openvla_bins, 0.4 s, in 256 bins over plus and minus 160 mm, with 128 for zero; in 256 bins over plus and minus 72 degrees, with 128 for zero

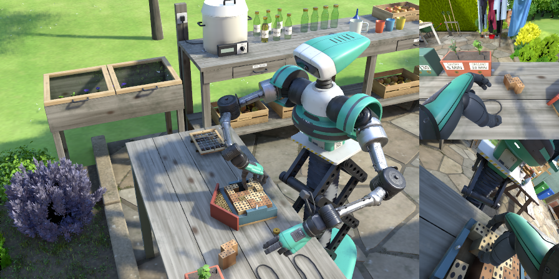R 190 191 1948, 3 86 51, 95 -18 25, 54, tips 16 10 124, 24 80 125, 6 80 125, -10 43 56, -22 41 51. L 231 358 1549, -31 46 83, 81 -32 49, 73, tips 15 -2 124, 24 -90 125, 6 -91 125, -10 -40 66, -21 -39 60. Base. Camera 1263, -4 -85 -52

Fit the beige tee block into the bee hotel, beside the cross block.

128 134 132 128 128 128 105 128 128 128 128 128 128 128 128 128 128 128 128 128 128 128 128 128 128 128 128 128 196 128 128 128 128 128 128 128 128 128 128 128 128 128 128 128 128 128 128
